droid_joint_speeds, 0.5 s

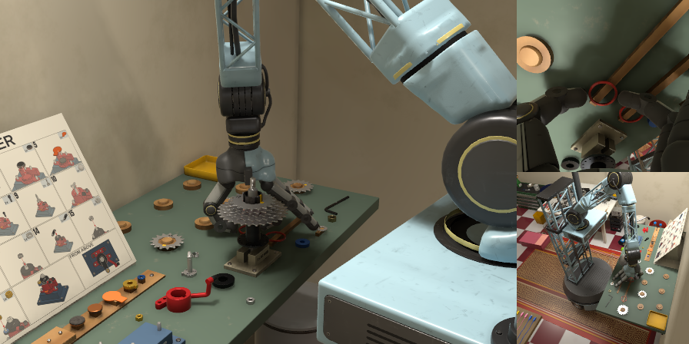R joints -10 44 -30 117 39 30 86, 606 -156 12, -2 -3 -100, -69 -72 4, 41, tips 0 -33 158, 30 124 158, 0 31 160, -30 125 157. Torso joints 510. Camera -206 791 618, 60 -72 -36, -77 -64 0

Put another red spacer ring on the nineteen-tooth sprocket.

[0.00, 0.01, 0.00, 0.00, 0.00, 0.00, 0.00, 0.89, 0.000, 0.006, -0.002, 0.000, -0.002, 0.001, 0.000, -0.014, -0.004, 0.000, -0.001, 0.002, 0.000]
